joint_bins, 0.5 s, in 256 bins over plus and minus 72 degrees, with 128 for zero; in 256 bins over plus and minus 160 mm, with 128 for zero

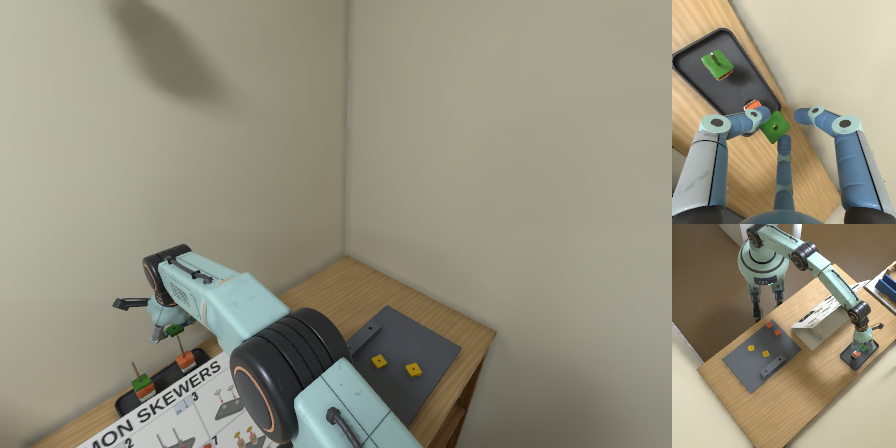R joints -34 59 41 -1 48 58, 668 459 186, 40 29 -87, 86 -44 25, 33, tips 0 -26 146, 19 11 145, -22 13 146. Torso joints 317. Base. Camera 58 191 738, 86 -19 -47, -21 -98 0

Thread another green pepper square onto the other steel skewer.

128 129 132 129 123 127 53 128 128 128 128 128 128 128 128 128 128 128 128 128
